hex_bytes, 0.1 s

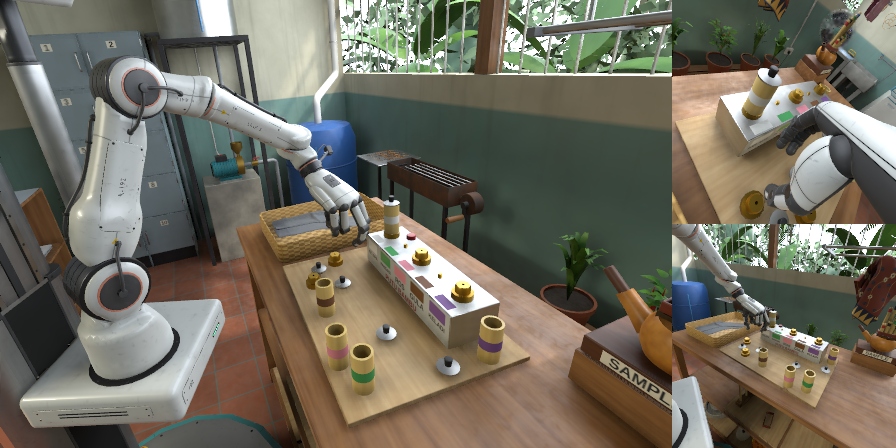R -3 448 905, 4 100 5, 75 0 -66, 62, tips 21 25 177, 34 108 178, 9 108 178, -14 57 94, -30 56 84. Base. Camera 568, -3 42 91, 100 7 0

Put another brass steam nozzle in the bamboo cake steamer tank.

7F875986480380A75E8C0800800800800800800800800800800800800800800800800800800
